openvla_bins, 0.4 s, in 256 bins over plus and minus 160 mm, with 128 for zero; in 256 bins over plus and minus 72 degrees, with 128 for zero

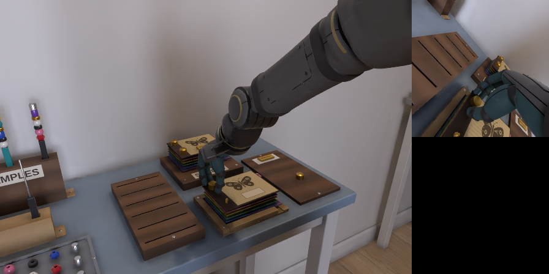R 14 94 632, 2 92 40, -50 -34 80, 25, tips 12 21 105, 20 58 105, 6 58 105. Base. Camera 399, -2 -92 -40

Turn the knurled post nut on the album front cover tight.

128 128 128 127 73 104 80 128 128 128 128 128 128 128 128 128 128 128 128
